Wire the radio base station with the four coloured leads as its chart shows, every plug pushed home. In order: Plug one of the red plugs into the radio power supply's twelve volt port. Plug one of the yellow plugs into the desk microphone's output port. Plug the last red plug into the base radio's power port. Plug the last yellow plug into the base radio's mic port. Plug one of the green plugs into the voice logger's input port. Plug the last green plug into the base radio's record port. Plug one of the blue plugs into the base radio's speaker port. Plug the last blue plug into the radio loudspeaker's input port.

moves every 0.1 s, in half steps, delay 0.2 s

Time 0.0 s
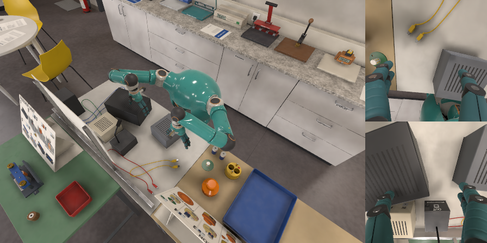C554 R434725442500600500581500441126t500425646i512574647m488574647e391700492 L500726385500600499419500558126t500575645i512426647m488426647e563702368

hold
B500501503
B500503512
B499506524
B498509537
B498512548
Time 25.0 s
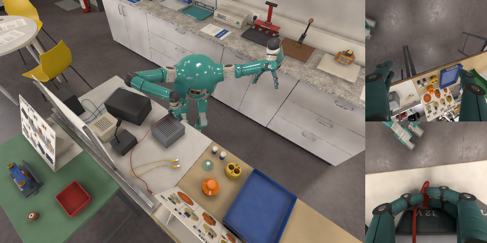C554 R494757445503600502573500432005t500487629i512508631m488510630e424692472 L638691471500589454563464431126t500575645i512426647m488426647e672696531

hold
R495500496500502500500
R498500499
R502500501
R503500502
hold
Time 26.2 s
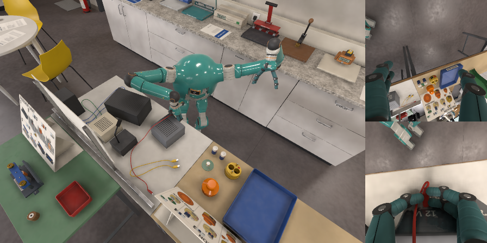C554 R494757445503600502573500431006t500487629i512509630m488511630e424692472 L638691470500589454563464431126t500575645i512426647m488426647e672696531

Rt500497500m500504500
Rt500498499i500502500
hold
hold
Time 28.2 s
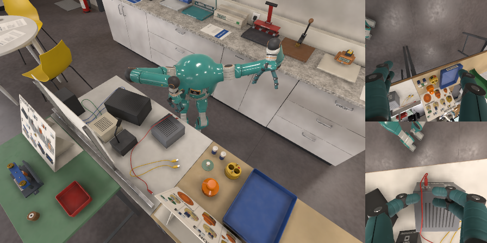C554 R494727445503600502573500432022t500480630i512519631m488519630e426683475 L638691470500589454563464431126t500575645i512426647m488426647e672696531

hold
hold
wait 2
B504501494
B512502483
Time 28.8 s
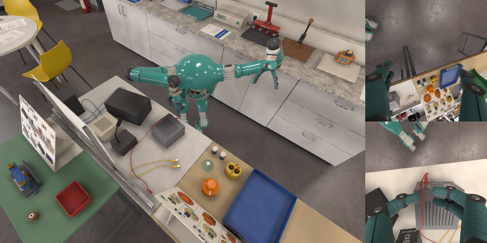C554 R494727445503600502573500432022t500480630i512519631m488519630e427683476 L638691471500589454563464431126t500575645i512426647m488426647e672696531

B520504469
B528505458
B535506448
B540506439
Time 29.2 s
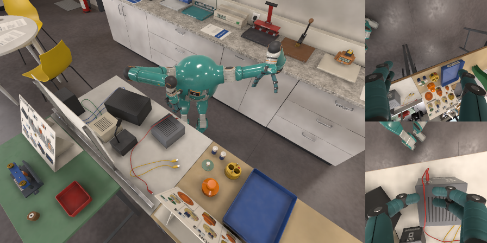C554 R488727441503600502567499426022t500480630i512519631m488519630e423683477 L633691455497589454557464426126t500575645i512426647m488426647e672696512

R500500497 B545507432
B548507426
B550507423
B551507423
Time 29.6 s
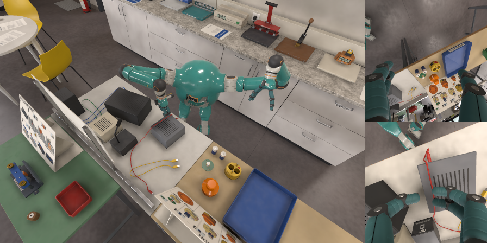C554 R471727434503600501551499414022t500480630i512519631m488519630e414683482 L616691419487589455541464416126t500575645i512426647m488426647e665696467

B550507424
B548507427
B544506432
B539506440
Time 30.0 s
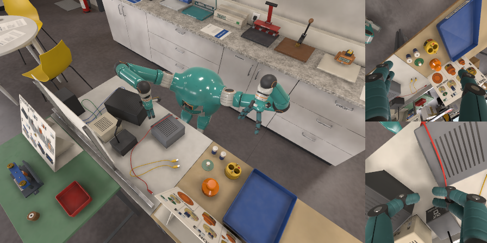C554 R452727430504600501533499406022t500480630i512519631m488519630e407683488 L591691387479589459523464410126t500575645i512426647m488426647e652696430

B533505449
B527505459
B519504470
B511502483
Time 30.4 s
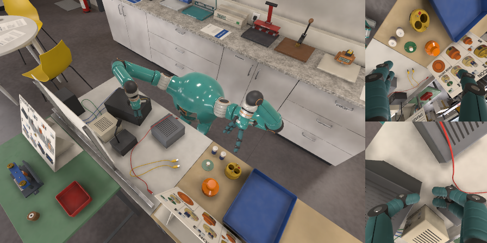C554 R434727431504600500515500401022t500480630i512519631m488519630e401683497 L563691362472589464506464407126t500575645i512426647m488426647e627696388

hold
hold
hold
hold
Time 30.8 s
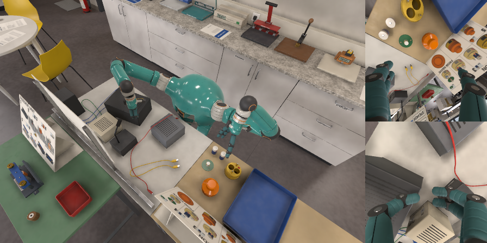C554 R432727431504600500512500401022t500480630i512519631m488519630e400683498 L558691359471589464504464407126t500575645i512426647m488426647e623696383

hold
hold
hold
R521500483500478500500t500498500i500503500m500502501
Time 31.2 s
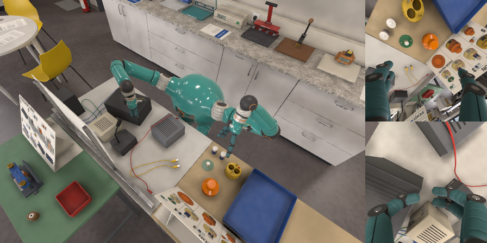C554 R432727431504600500512500401022t500480630i512519631m488519630e400683498 L558691359471589464504464407126t500575645i512426647m488426647e623696383

R541498464499454502500t500489500i500511500m500511501
R553498452499442502500t500485504i500519508m500519508
R555498452499440502500t500484507
R555498452499438502500t500490506e525486433
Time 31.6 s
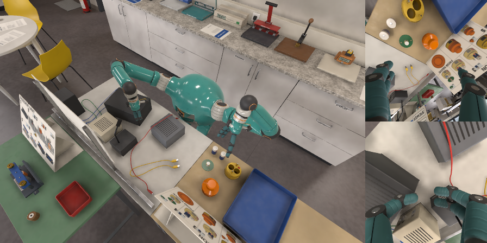C554 R439727425503600500539499408040t500471631i512528633m488528633e402681489 L558691359471589464504464407126t500575645i512426647m488426647e623696383

R555498452499438502500e527486433
R555496452499438502500e527494433
R555498452498438499500e529498434
R555498452498438499500
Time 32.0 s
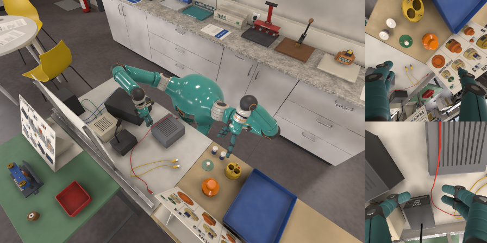C554 R451726415501600501576500435059t500461637i512538639m488538638e407679474 L558691359470589464504464407126t500575645i512426647m488426647e623696383

R555498452497438500500
R555500452497438500500
R554500451497438500500e542504439
R552504449499438502500e543506442
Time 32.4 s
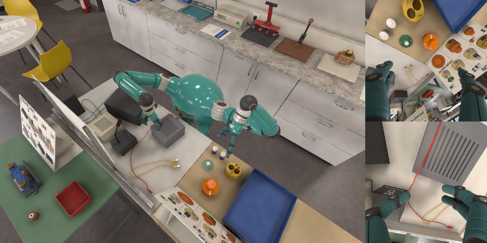C554 R463726404501600501597499476060t500461637i512538639m488538638e414680460 L558691359471589464504464407126t500575645i512426647m488426647e623696383

R551506448497438500500e544510443
R551508448496438499500e541516448
R548512449494440498500e539518454
R546514447492440497500e536520457
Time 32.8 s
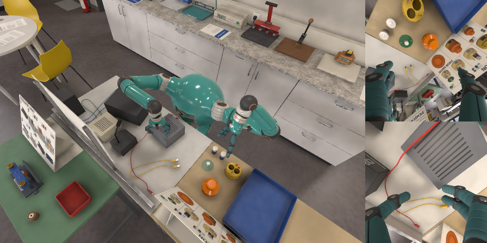C554 R474727393501600500598499522060t500461637i512538639m488538638e424682448 L558691359471589464504464407126t500575645i512426647m488426647e623696383

R545516446492438497500e536526457
R546520442492438497500e542526456
R549526437492438497500e546530457
R551528435492438494500e552530457
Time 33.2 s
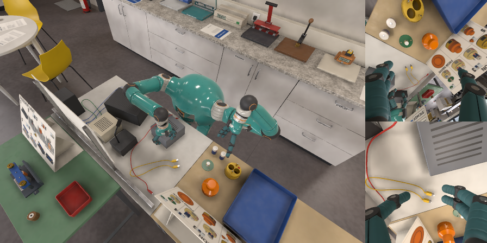C554 R484730381504600496578499563060t500461637i512538639m488538638e433687438 L558691359471589464504464407126t500575645i512426647m488426647e623696383

R548528436492438494500
R540526445494438495500
R532524456495438496500
R523522467498438496500
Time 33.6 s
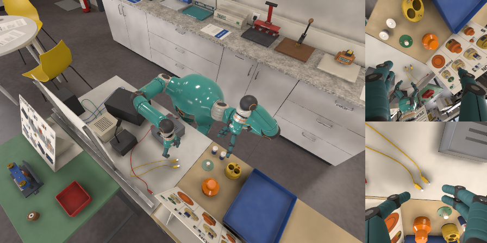C554 R494736368511599496542499591060t500461637i512538639m488538638e444694429 L558691359471589464504464407126t500575645i512426647m488426647e623696383

R517522472498438496500
R517528472498442496500
R515538474498450499500e546518483
R512540481498470499500
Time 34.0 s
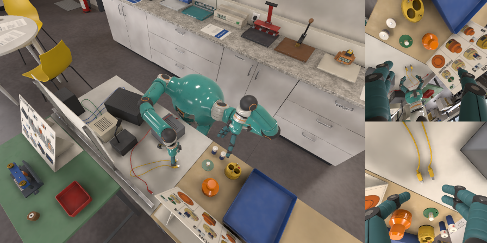C554 R498741362514599500503499600060t500461637i512538639m488538638e451698425 L558691359471589464504464407126t500575645i512426647m488426647e623696383

R506534489
R501522496500498500500
hold
hold
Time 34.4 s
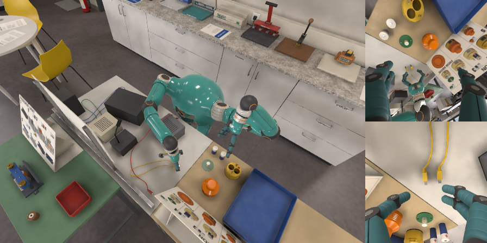C554 R500749359515599503484500599060t500461637i512538639m488538638e458703423 L558691359471589464504464407126t500575645i512426647m488426647e623696383

R500500500
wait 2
Rt500498501i500502501m500502501
Rt500489507i500510506m500510506
Rt500477509i500520508m500520508
Rt500471507i500526507m500526507
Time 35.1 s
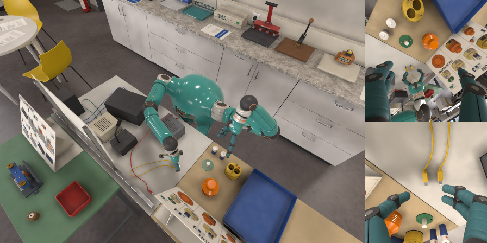C554 R500749359515599503484500599062t500460638i512539640m488539639e458703423 L558691359471589464504464407126t500575645i512426647m488426647e623696383

Rt500477502i500522503m500522503
hold
Rt500495499i500508499m500508499
hold
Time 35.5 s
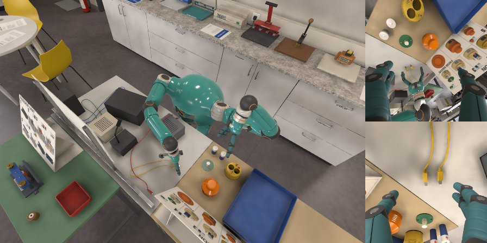C554 R500749359515599503485500599123t500428646i512568648m488568647e458703423 L558691359471589464504464407126t500575645i512426647m488426647e623696383

Rt500498500
Rt500511500i500491500m500491500
Rt500512500i500488500m500488500
Rt500510499i500489500m500488500
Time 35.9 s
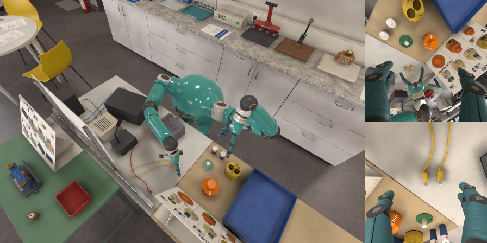C554 R500749359515599503485500599126t500428646i512571647m488571647e458703423 L558691359471589464504464407126t500575645i512426647m488426647e623696383

Rt500507499i500490499m500489499
Rt500506500i500489500m500489500
Rt500506500i500489500m500488500
Rt500506500i500488500m500487500
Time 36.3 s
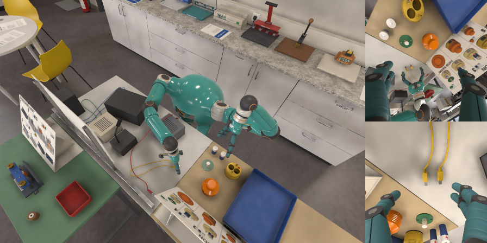C554 R500749359515599503485500599098t500441646i512556647m488555646e458703423 L558691359471589464504464407126t500575645i512426647m488426647e623696383

Rt500507500i500489500m500488500
Rt500508500i500489500m500488500
Rt500509500i500488500m500488500
Rt500509500i500488500m500488500
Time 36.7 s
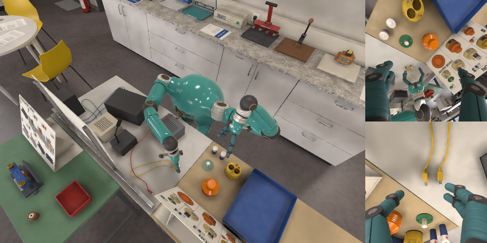C554 R500749359515599503485500599076t500449646i512542647m488540647e458703423 L558691359471589464504464407126t500575645i512426647m488426647e623696383

Rt500509500i500488500m500488500
Rt500509500i500488500m500488500
Rt500511500i500488500m500490500
Rt500512500i500494500m500495500
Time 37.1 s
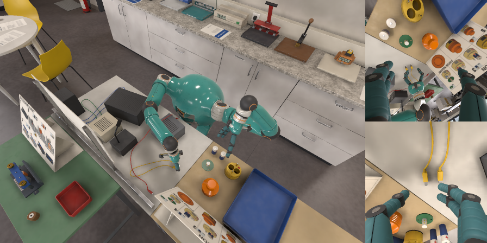C554 R500749359515599503485500599050t500460646i512528647m488526647e458703423 L558691359471589464504464407126t500575645i512426647m488426647e623696383

Rt500512500i500495500m500497500
Rt500513500m500498500
Rt500503499i500495499m500496499
Rt500503500i500499500m500499500
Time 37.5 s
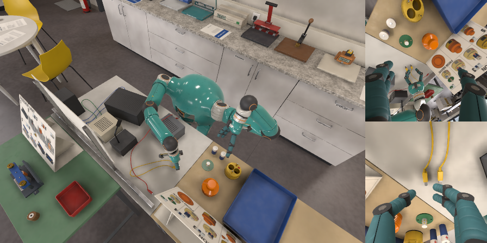C554 R500749359515599503485500599029t500474646i512520647m488520647e458703423 L558691359471589464504464407126t500575645i512426647m488426647e623696383

Rt500503500
Ri500501500
hold
hold
R500498500
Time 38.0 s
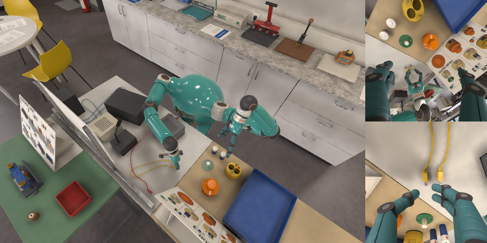C554 R500749359515599503485500599023t500479646i512519647m488519647e458703423 L558691359471589464504464407126t500575645i512426647m488426647e623696383

R496506499
R490522497500496500500
R485536496500494500500
R484540495498494499500
R484540495498496499500
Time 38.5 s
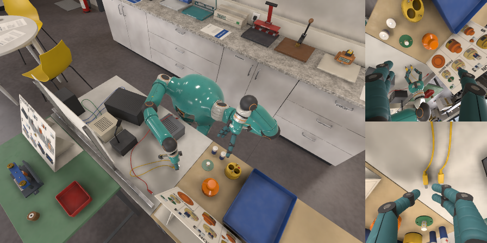C554 R498753358515599503482500598023t500479646i512519647m488519647e456706423 L558691359470589464504464407126t500575645i512426647m488426647e623696383

R487538497500496500500
R494532498
R498526499
R500518500
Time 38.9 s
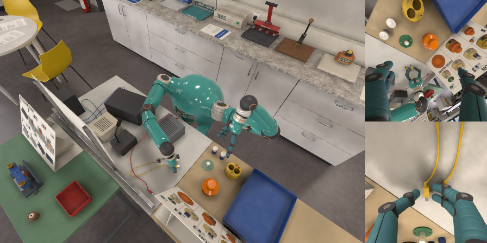C554 R495761357515599503479500598023t500479646i512519647m488519647e454711422 L558691359471589464504464407126t500575645i512426647m488426647e623696383

hold
hold
Rt500504500i500500502m500497500
R498508499t500506500i500498502m500495500
R498506499i500498501
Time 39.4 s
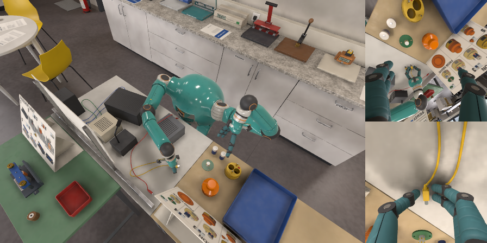C554 R495762358515599503479500598022t500480646i512519645m488519647e454711422 L558691359470589464504464407126t500575645i512426647m488426647e623696383

Rt500506500i500497501m500495500
R498504496t500506500i500496501m500495500
Rt500506500m500495500
R500504497t500500499i500495500m500500499
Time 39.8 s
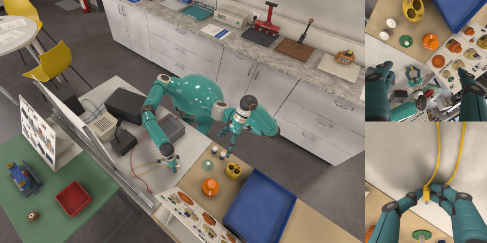C554 R495762358515599503479500598012t500486646i512517646m488514647e454711422 L558691359471589464504464407126t500575645i512426647m488426647e623696383

R498504499t500499499i500494500m500500499
R498502499
Rt500505498i500498499m500497499
Rt500514494i500492496m500490496
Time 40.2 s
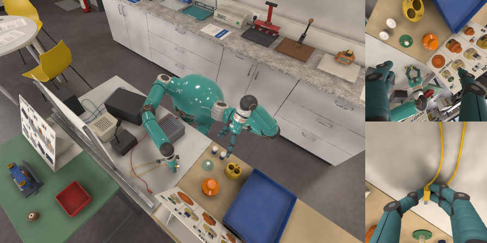C554 R495761358515599503479500598011t500486646i512514647m488514647e453711422 L558691359471589464504464407126t500575645i512426647m488426647e623696383

Rt500522489i500486493m500484493
Rt500523488i500483492m500482492
Rt500517492i500487495m500486495
R501502498t500515493i500489496m500487495
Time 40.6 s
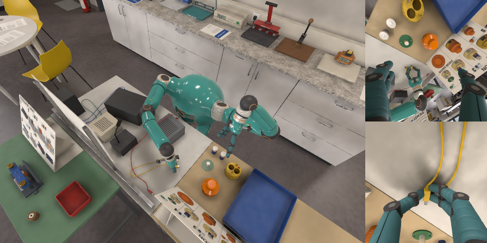C554 R495762358515599503479500598006t500490645i512513646m488513646e453711422 L558691359471589464504464407126t500575645i512426647m488426647e623696383

hold
R500504500t500516492i500488495
Rt500519491i500486495m500484494
Rt500521489i500485493m500483492
Rt500522488i500484493m500482492
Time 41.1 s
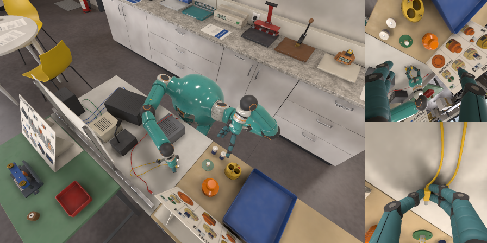C554 R495762357515599503479500598006t500490645i512513646m488513646e453711422 L558691359470589464504464407126t500575645i512426647m488426647e623696383

hold
hold
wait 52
R500484500
R498466503
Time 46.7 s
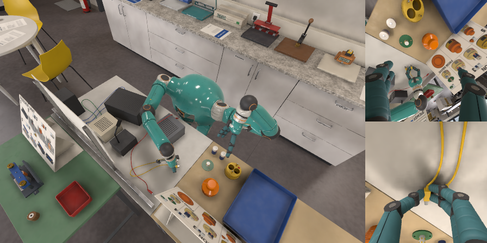C554 R495762358515599503479500598006t500490645i512513646m488513646e453711422 L558691359471589464504464407126t500575645i512426647m488426647e623696383

R485446509499506502500
R472432516499514502500
R459422524499524502500
R452420529498532503500e449448529
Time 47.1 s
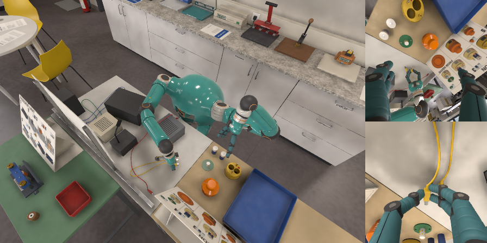C554 R492751359514599502484500599006t500490645i512513646m488513646e450706424 L558691359470589464504464407126t500575645i512426647m488426647e623696383

R449422533499540504500
R447424535499546504500
R445430541499548504500
R443438547501550506500
